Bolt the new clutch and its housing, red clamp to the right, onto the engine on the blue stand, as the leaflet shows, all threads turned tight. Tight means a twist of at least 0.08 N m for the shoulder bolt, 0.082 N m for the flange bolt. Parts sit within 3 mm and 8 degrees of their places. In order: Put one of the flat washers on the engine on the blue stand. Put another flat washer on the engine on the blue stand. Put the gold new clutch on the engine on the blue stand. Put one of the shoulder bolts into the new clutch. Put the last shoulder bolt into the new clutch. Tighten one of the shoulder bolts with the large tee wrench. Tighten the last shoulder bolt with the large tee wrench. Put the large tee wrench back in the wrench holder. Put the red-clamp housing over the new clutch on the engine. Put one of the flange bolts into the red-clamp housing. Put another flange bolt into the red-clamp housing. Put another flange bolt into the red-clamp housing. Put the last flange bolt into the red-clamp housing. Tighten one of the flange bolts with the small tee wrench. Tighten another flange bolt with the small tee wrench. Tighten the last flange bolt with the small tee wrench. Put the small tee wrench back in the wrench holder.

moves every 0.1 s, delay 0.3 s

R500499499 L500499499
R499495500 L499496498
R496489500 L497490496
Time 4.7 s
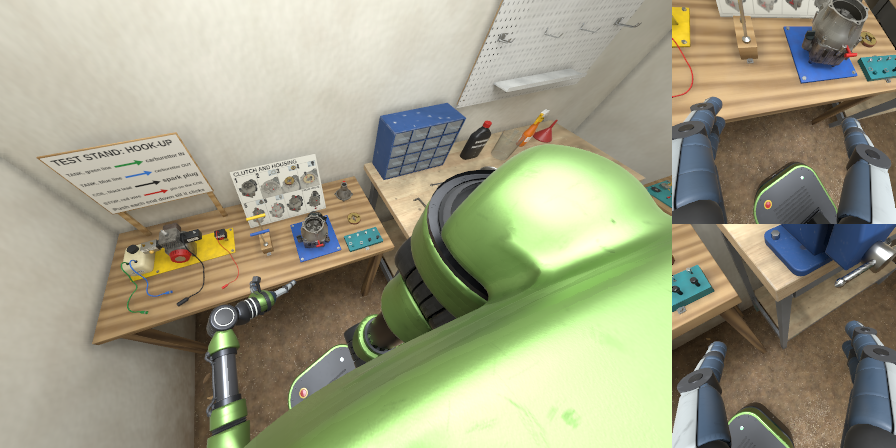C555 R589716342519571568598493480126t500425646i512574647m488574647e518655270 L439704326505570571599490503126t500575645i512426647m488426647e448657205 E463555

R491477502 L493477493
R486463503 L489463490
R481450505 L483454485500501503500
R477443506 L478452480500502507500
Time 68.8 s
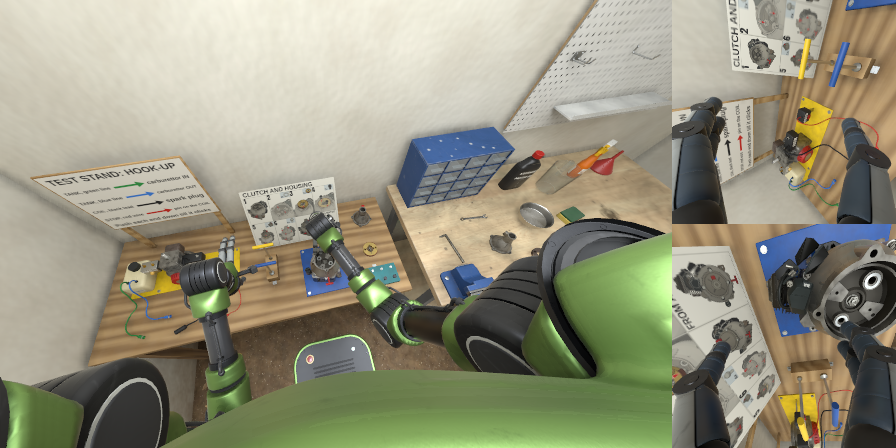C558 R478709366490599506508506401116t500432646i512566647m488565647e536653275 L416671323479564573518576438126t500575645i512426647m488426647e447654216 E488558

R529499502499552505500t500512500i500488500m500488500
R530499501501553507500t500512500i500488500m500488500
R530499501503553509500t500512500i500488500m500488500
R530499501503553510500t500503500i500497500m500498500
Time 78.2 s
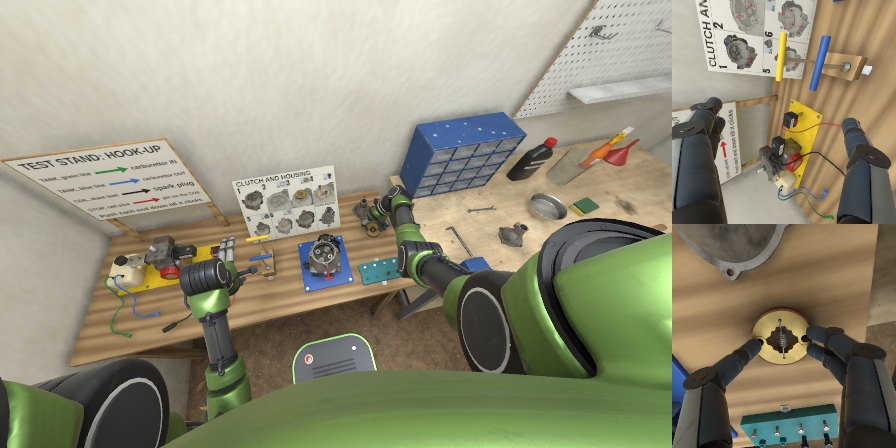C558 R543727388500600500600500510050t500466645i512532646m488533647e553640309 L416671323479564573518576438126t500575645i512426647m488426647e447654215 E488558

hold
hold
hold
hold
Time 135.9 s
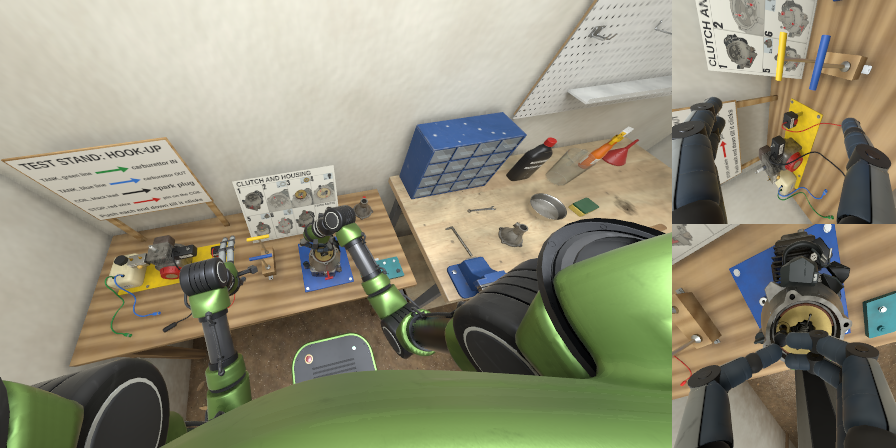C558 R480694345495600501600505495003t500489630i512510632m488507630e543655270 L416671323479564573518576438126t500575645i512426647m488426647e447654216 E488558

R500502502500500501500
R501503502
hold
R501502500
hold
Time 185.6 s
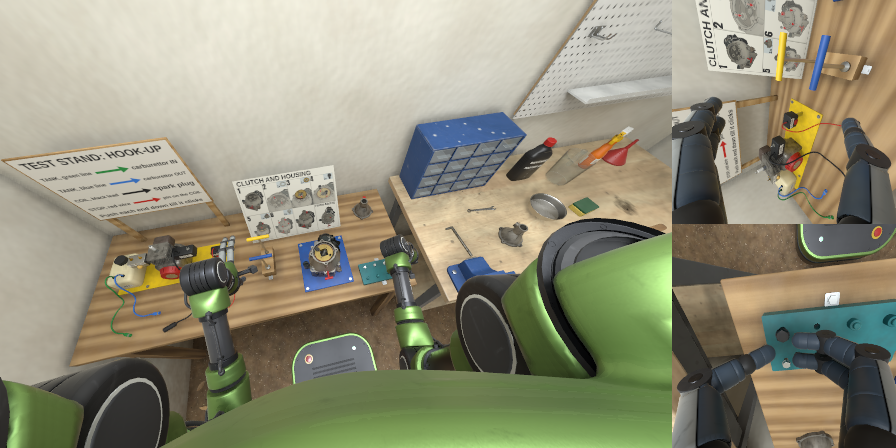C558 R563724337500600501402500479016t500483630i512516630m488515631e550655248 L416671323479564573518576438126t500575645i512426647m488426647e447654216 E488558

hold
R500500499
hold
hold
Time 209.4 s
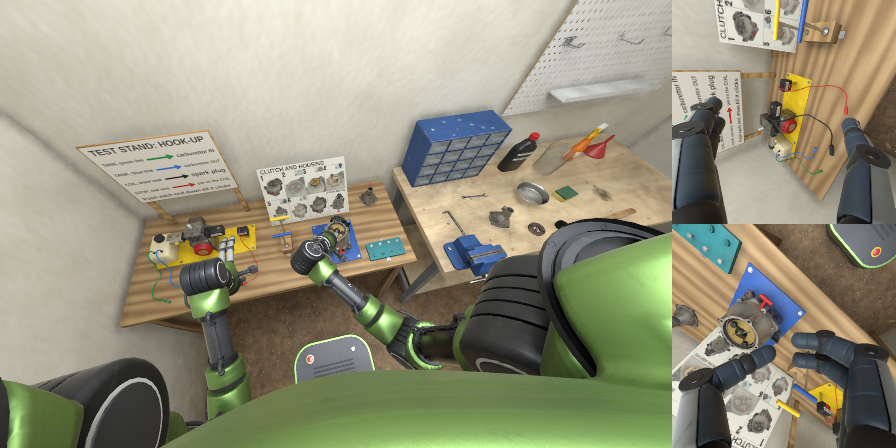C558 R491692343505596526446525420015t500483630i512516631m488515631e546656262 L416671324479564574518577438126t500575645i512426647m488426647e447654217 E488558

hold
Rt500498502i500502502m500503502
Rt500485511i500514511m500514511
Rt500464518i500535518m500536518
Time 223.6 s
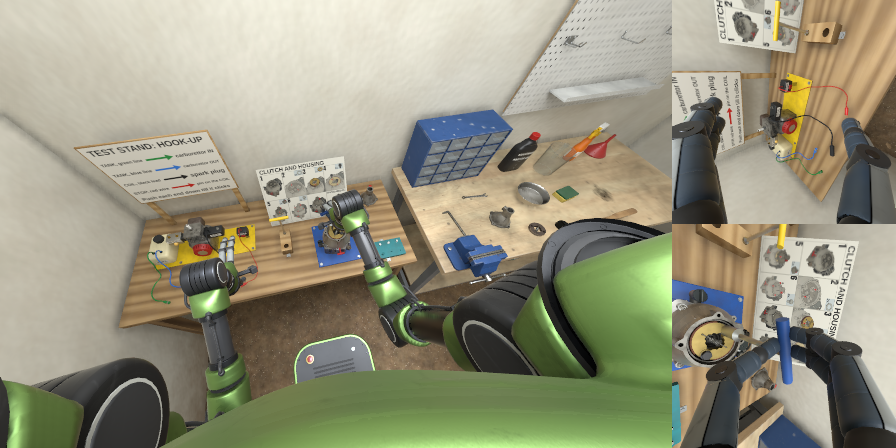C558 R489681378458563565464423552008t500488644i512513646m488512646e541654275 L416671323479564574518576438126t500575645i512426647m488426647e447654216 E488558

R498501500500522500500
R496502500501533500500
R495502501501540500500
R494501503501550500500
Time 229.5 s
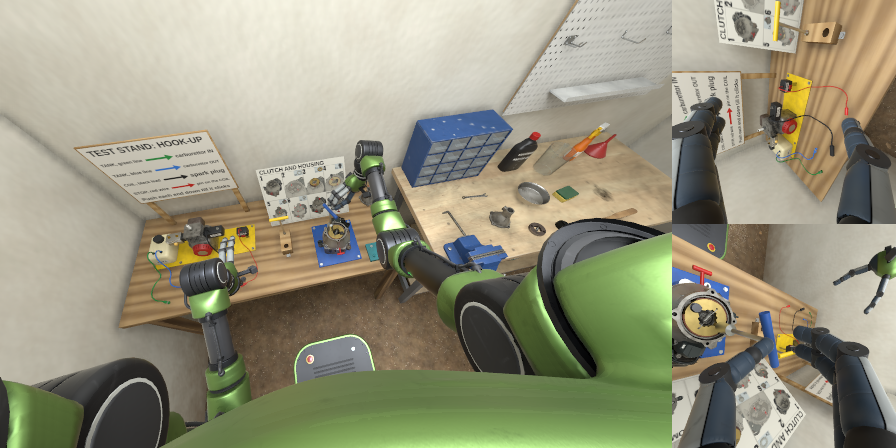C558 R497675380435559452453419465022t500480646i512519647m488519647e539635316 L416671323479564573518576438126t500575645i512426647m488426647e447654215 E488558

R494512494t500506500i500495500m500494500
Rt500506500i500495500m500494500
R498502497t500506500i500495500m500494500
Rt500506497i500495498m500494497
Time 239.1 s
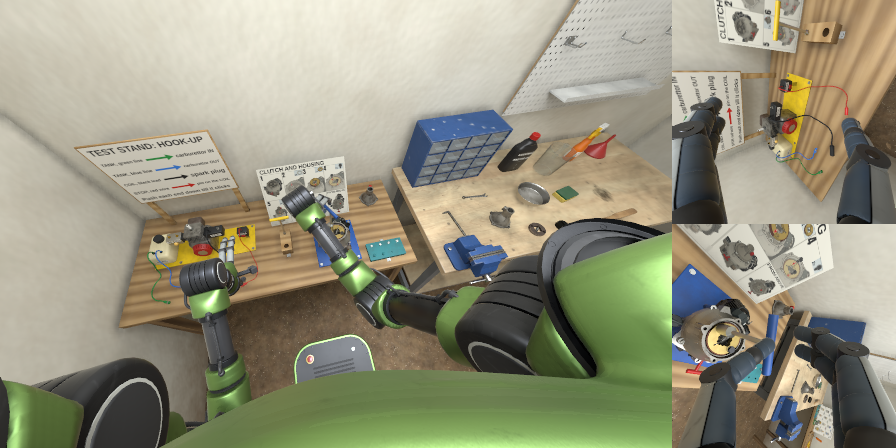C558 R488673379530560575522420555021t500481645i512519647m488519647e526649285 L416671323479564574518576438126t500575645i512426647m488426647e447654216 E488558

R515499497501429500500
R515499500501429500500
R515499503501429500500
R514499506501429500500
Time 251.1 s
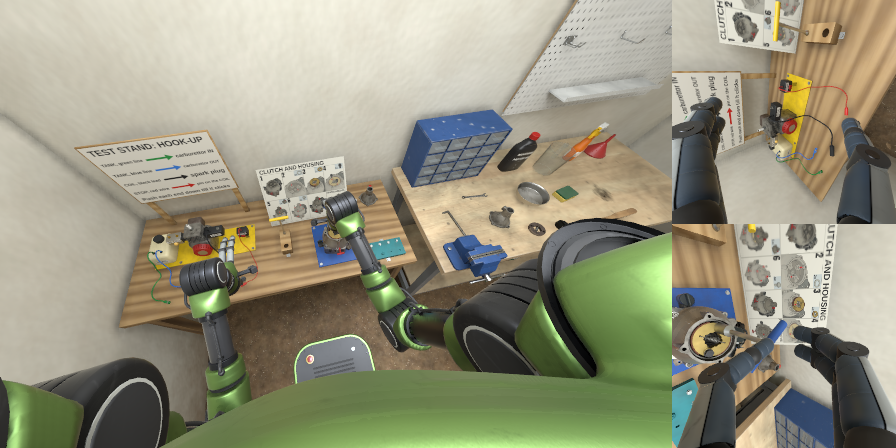C558 R490674377465559573475419554022t500480645i512519647m488519647e541654273 L416671323479564574518577438126t500575645i512426647m488426647e447654216 E488558

R512499509501429500500
R510499511500429499500
R508498512500431499500
R505497510500441499500
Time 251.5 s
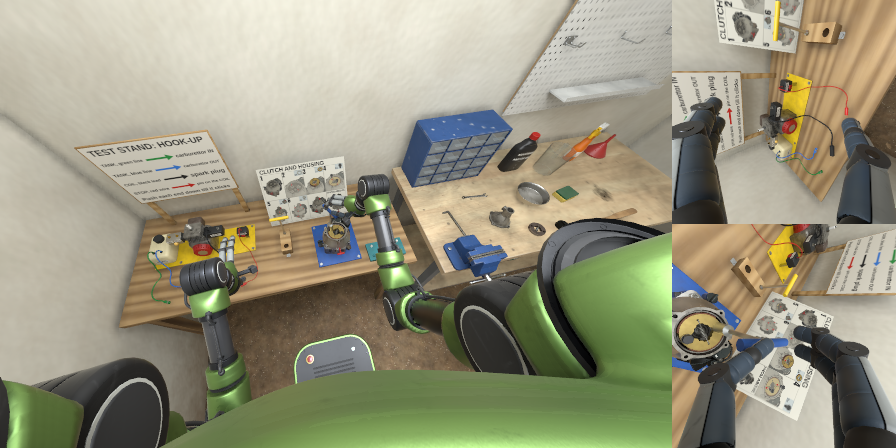C558 R494674377423559524444419517022t500480645i512519647m488519647e544652283 L416671323479564574518576438126t500575645i512426647m488426647e447654216 E488558

R503497507501455500500
R501498503501473500500
R501498500501487500500
R501499498
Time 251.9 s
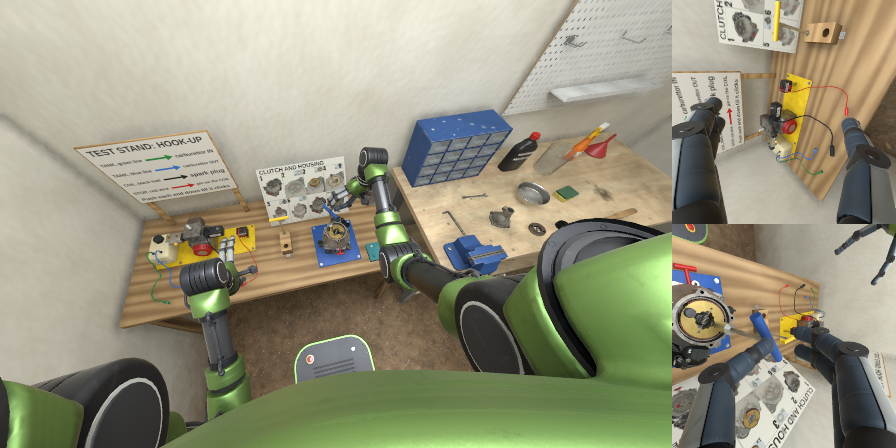C558 R496674380428559464447419474022t500480645i512519647m488519647e541640308 L416671323479564573518576438126t500575645i512426647m488426647e447654215 E488558

hold
hold
hold
R499507500500497499500
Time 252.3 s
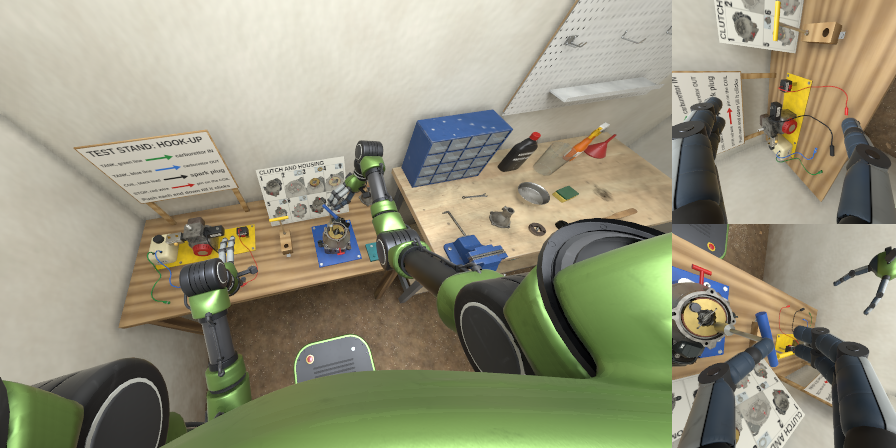C558 R497673380435559452453419465022t500480645i512519647m488519647e540635316 L416671323479564574518577438126t500575645i512426647m488426647e447654215 E488558

R498514500500494499500
R497519498499493500500
R495520496500493500500t500504500i500495500m500495500
R495516494m500494500
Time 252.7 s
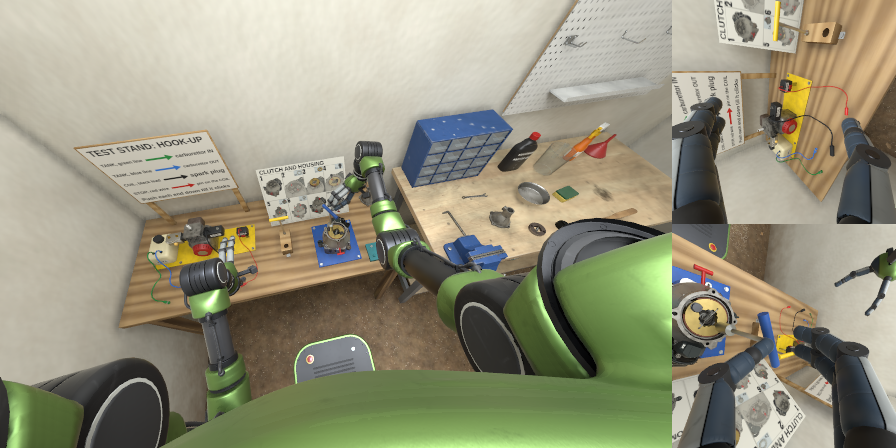C558 R497675380436559451453419464022t500480645i512519647m488519647e539635316 L416671323479564573518576438126t500575645i512426647m488426647e447654215 E488558

R495511494t500504500i500494500
R497506495t500505500i500494500m500494500
R498503497500500500500i500494500m500494500
Rt500504498i500496498m500496498
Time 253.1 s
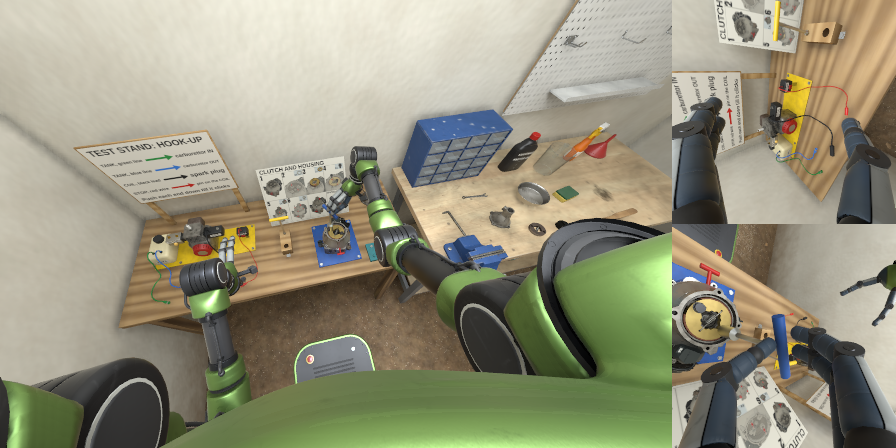C558 R495681379440559446456419461014t500484645i512514647m488514647e538634317 L416671323479564573518576438126t500575645i512426647m488426647e447654215 E488558

R500500498500503500500t500513494i500488494m500487494
R500500497500514500500t500522488i500480490m500480490
R499500495500529500500t500525486i500478489m500478489
R498500492500546500500m500478489
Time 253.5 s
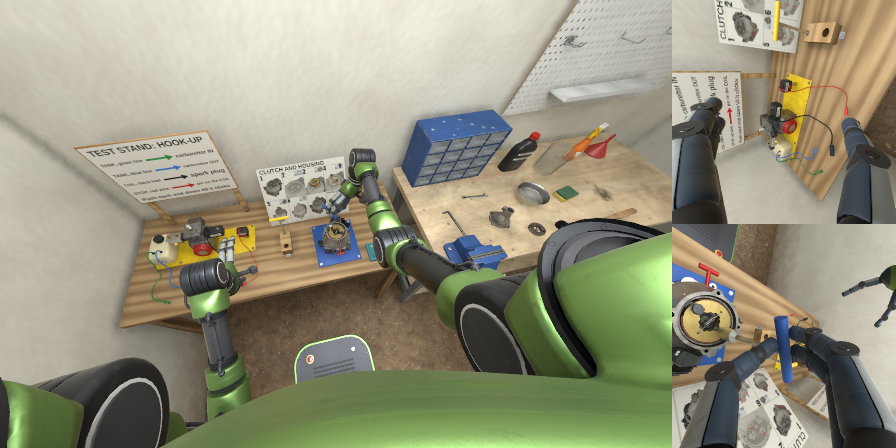C558 R494682379440559446456419461010t500486645i512513647m488513647e537634317 L416671323479564574518576438126t500575645i512426647m488426647e447654216 E488558

R496500490500560500500
R494500489500567500500
R492500491500570500500m500477489
R491500494500571500500
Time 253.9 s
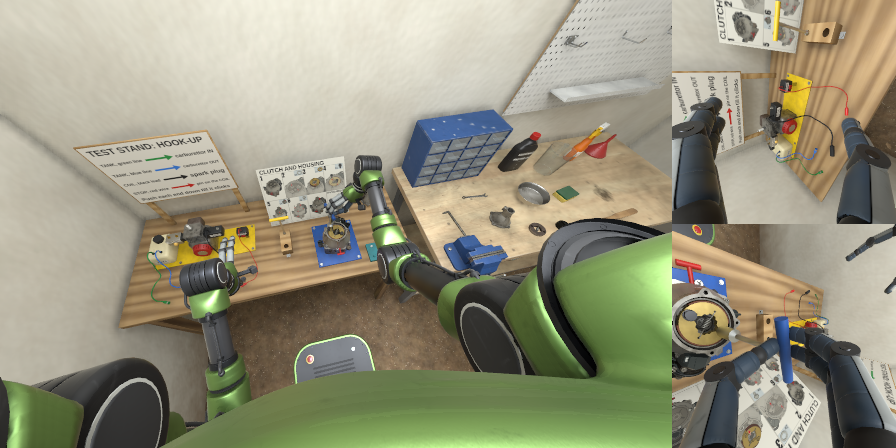C558 R494682378425559471444420479008t500487644i512512646m488512647e540641308 L416671323479564573518576438126t500575645i512426647m488426647e447654215 E488558

R490500496500571501500
R490500498500571501500
R491500500501571501500
R492500502501572500500
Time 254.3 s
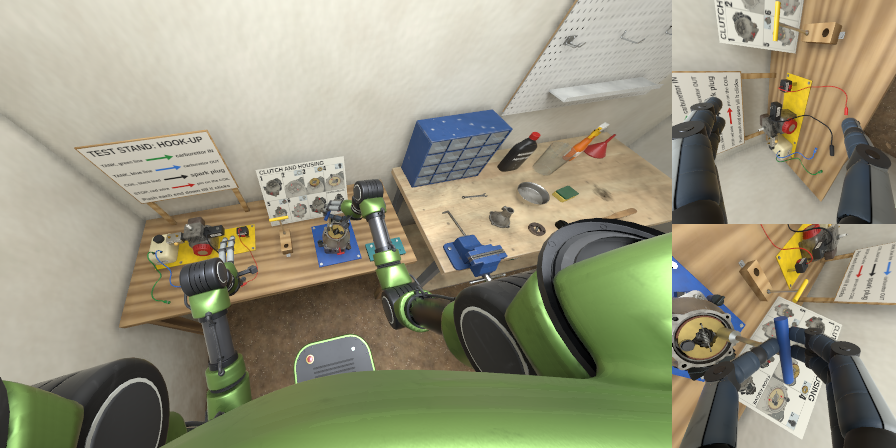C558 R490682378428560535446420526008t500487644i512512646m488512647e543652284 L416671323479564574518577438126t500575645i512426647m488426647e447654216 E488558

R492500504501571500500
R493500506500571500500
R494500507500571500500
R496500508500571500500
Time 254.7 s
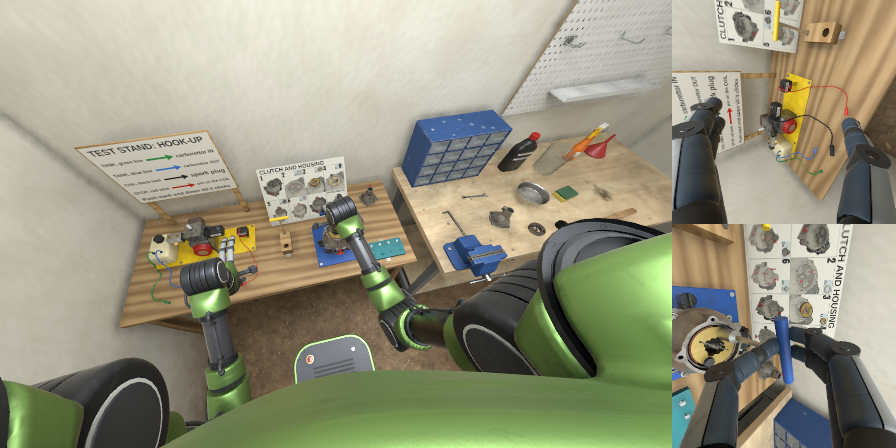C558 R489683380477559577482420557008t500487644i512512646m488512647e541654273 L416671323479564573518576438126t500575645i512426647m488426647e447654216 E488558

R497499507501567500500t500518492i500483493m500482492
R499499505501552500500t500506498i500494498m500494498
R501498502500533501500t500499500i500501500m500501500
R502499500500516501500t500498500i500502500m500502500
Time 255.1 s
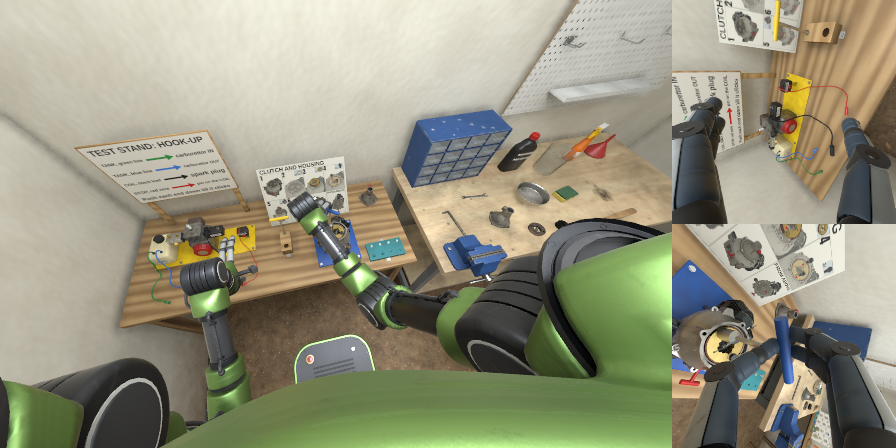C558 R488683382542559569530419551007t500488644i512512646m488512647e527649285 L416671323479564573518576438126t500575645i512426647m488426647e447654216 E488558

Rt500497500i500503500m500503500
Rt500497500i500503500
R501498499m500502500
R498495498i500503500m500503500
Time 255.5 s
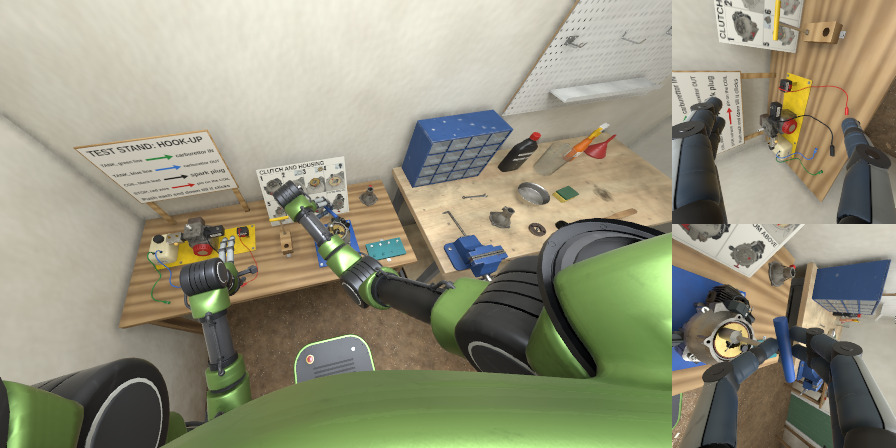C558 R489683382565559548546419536012t500485644i512514647m488515647e517641296 L416671323479564573518576438126t500575645i512426647m488426647e448654215 E488558

R495491496500499500500t500498501i500503500
R494483493500494500500
R496477491500486500500t500498501
R500478489500471500500
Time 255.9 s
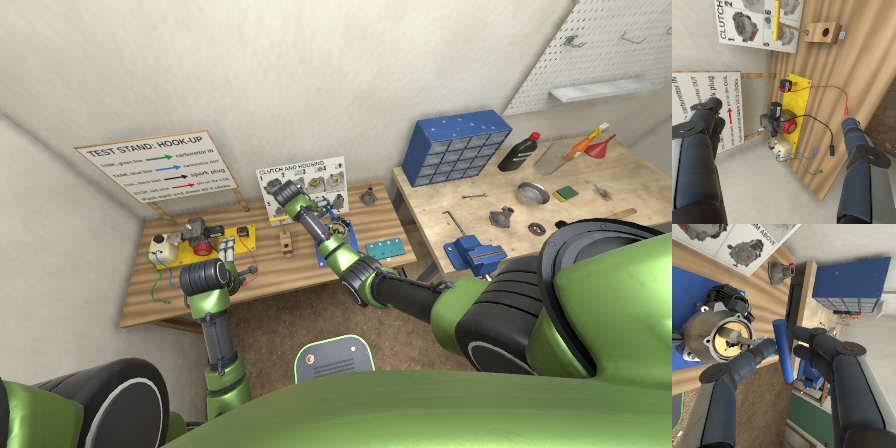C558 R488682383565559548547419535018t500483644i512517647m488518647e517641296 L416671323479564574518576438126t500575645i512426647m488426647e447654216 E488558

R504483488500457500500
R508491487500444500500t500499500
R511495488500436500500
R514498489500431500500
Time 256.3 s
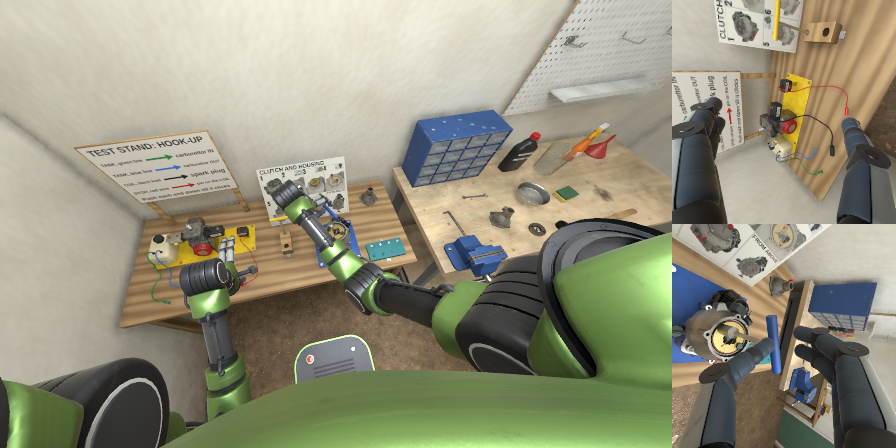C558 R487675380549559564535419548021t500481645i512519647m488519647e522646289 L416671323479564574518576438126t500575645i512426647m488426647e448654215 E488558

R515499491500430500500
R515499494501429500500
R515499497501429500500
R515499500501429500500
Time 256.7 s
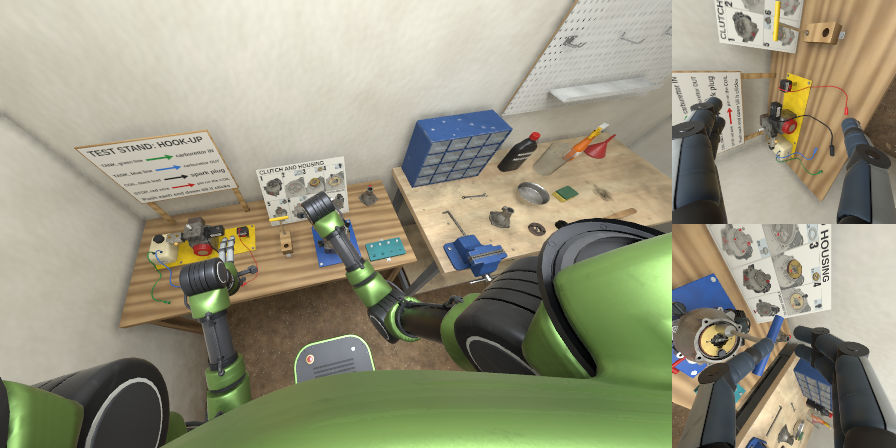C558 R489674378498560580498420560022t500480645i512519647m488519647e535653278 L416671323479564574518577438126t500575645i512426647m488426647e447654216 E488558

R515499503500429500500
R514499506500429500500
R513499509500429500500
R510499511500429501500
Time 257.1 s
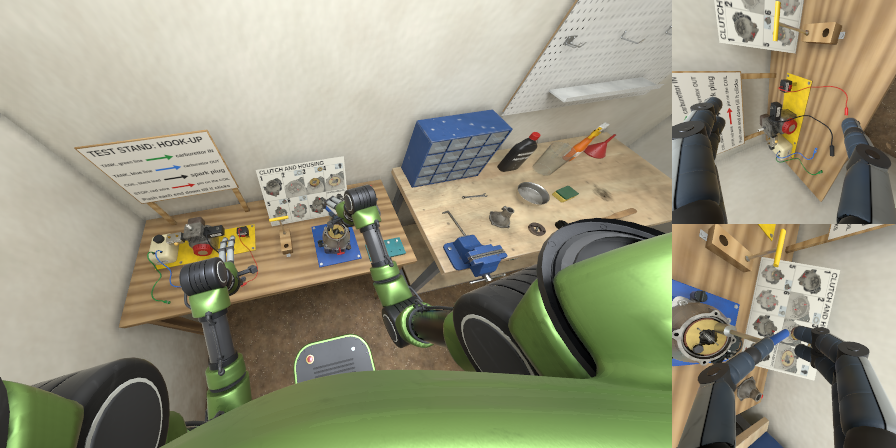C558 R492674377439560553455420539022t500480645i512519647m488519647e543654275 L416671323479564574518576438126t500575645i512426647m488426647e447654216 E488558

R508498511500431501500
R505497510500441500500
R503497507501454500500
R501498503501472499500
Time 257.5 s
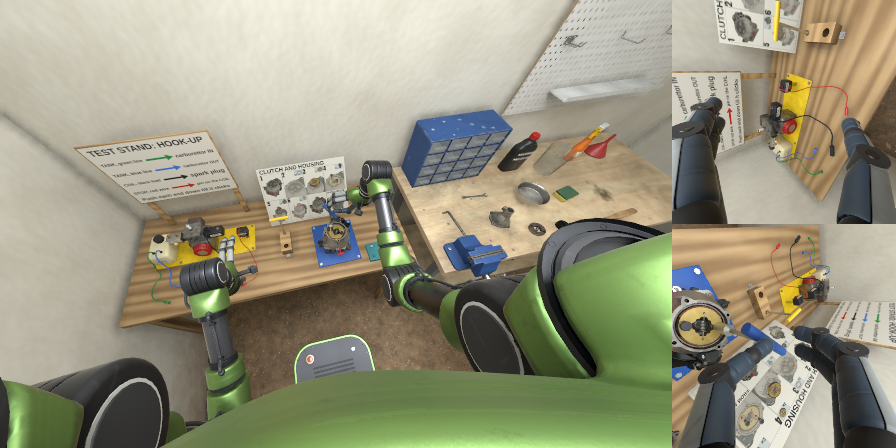C558 R495674378420559491441419494022t500480645i512519647m488519647e543648296 L416671323479564573518576438126t500575645i512426647m488426647e447654216 E488558

hold
hold
hold
R500499499500500500500
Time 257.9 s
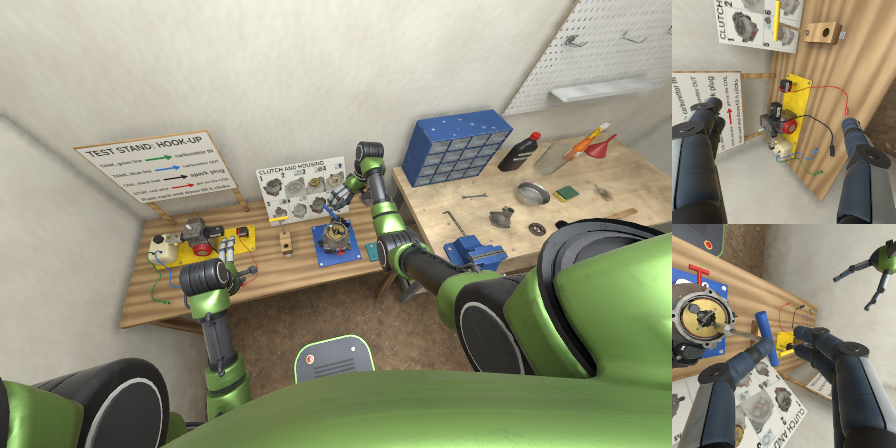C558 R497674380434559453452419466022t500480645i512519647m488519647e540636314 L416671323479564573518576438126t500575645i512426647m488426647e447654215 E488558

hold
hold
hold
R500506499500498500500
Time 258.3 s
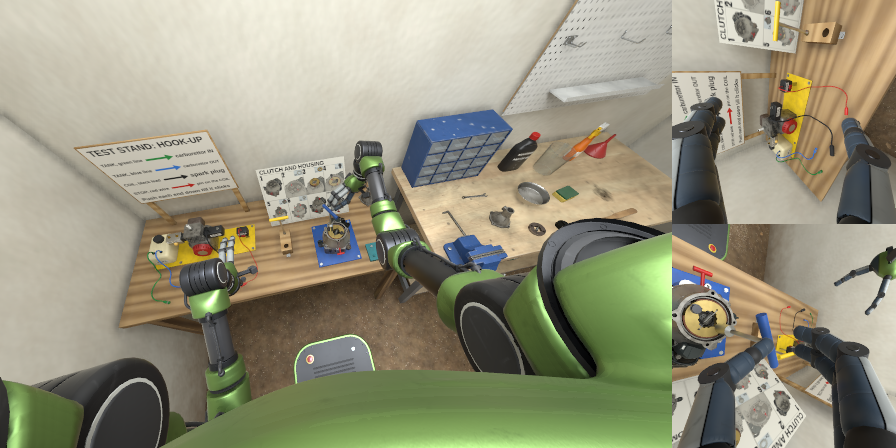C558 R497674380435559452452419465022t500480645i512519647m488519647e539635316 L416671323479564574518577438126t500575645i512426647m488426647e447654216 E488558

R499513498500495501500
R498519498500493501500
R496520497500494501500t500504500i500496500m500495499
R495517495501496500500i500495500m500494499
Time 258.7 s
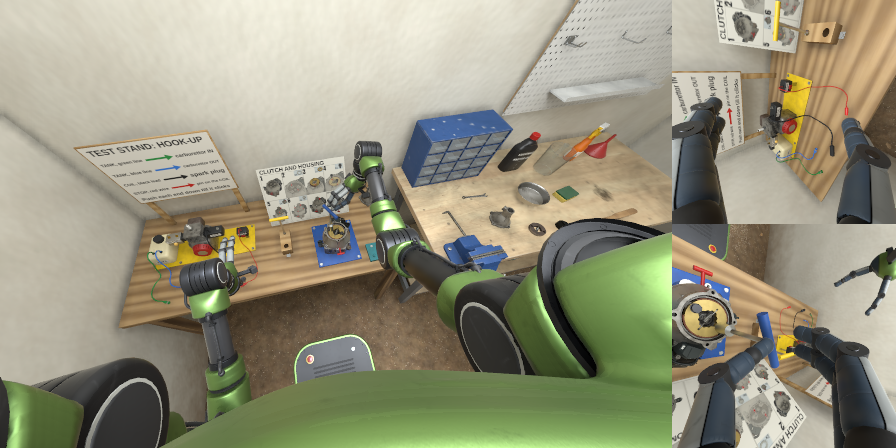C558 R497675380436559451453419465022t500480645i512519647m488519647e539635316 L416671323479564573518576438126t500575645i512426647m488426647e447654215 E488558

R495512494t500504500i500495500m500494500
Rt500504500i500495500m500495500
R498502497t500504500i500495500m500495500
Rt500499500i500498500m500499500
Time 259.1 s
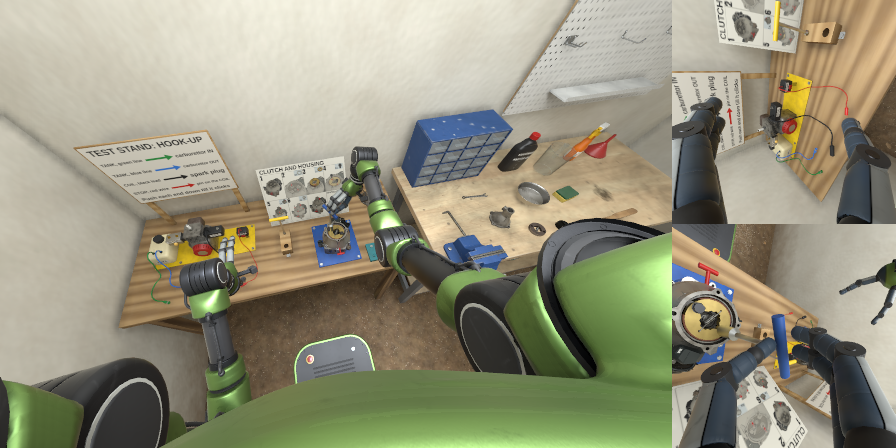C558 R495681379439558447456419462015t500483645i512516647m488515646e538634317 L416671323479564573518576438126t500575645i512426647m488426647e447654215 E488558

R500501498500503500500t500509496i500492496m500491496
R500501497500514500500t500519490i500484492m500483492
R499501494500529500500t500527485i500479489m500478489
R498500492500546500500t500525486
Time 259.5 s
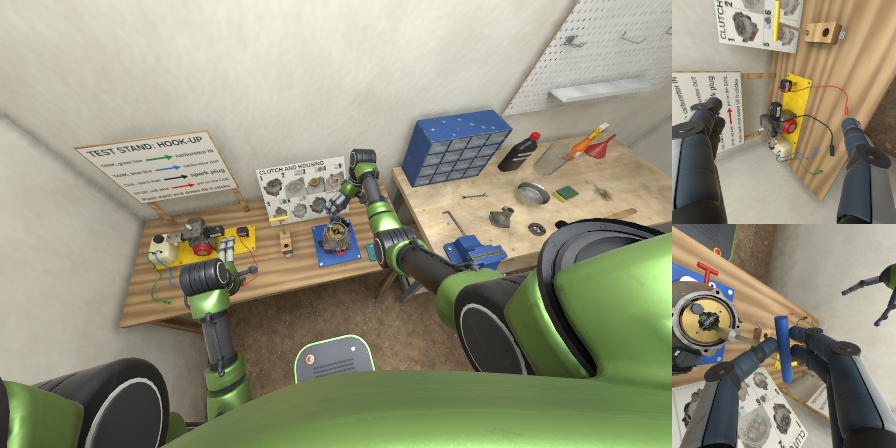C558 R494682379439559447456419461012t500485646i512513647m488513647e538634317 L416671323479564574518577438126t500575645i512426647m488426647e447654216 E488558

R496500490499559500500t500524487
R494500490499567500500m500478489
R492500491499571500500
R491500493500571500500
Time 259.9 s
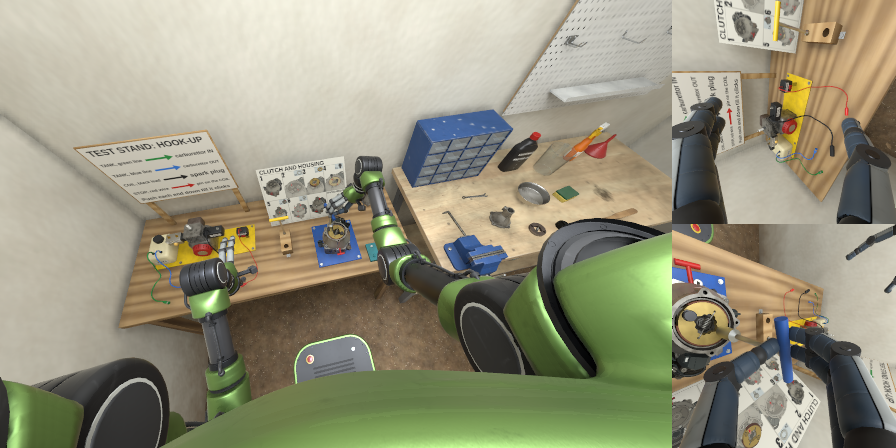C558 R493682378422559479443419484008t500487644i512512646m488512646e542645301 L416671323479564573518576438126t500575645i512426647m488426647e447654215 E488558

R490500496500571501500
R490500498500571501500
R490500500500571501500
R492500502500572501500
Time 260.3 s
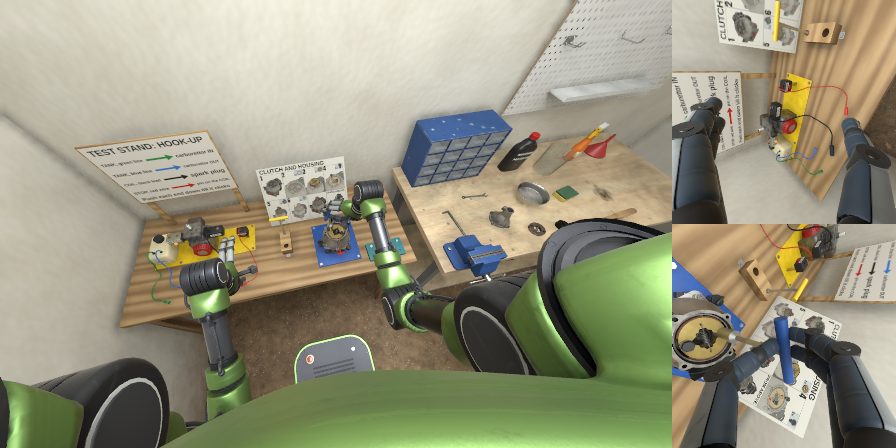C558 R490683378432560543449420531008t500487644i512512646m488512646e543653279 L416671323479564574518577438126t500575645i512426647m488426647e447654216 E488558

R492500504500571500500
R493500506500571500500
R494500507500571500500
R496500508500571500500
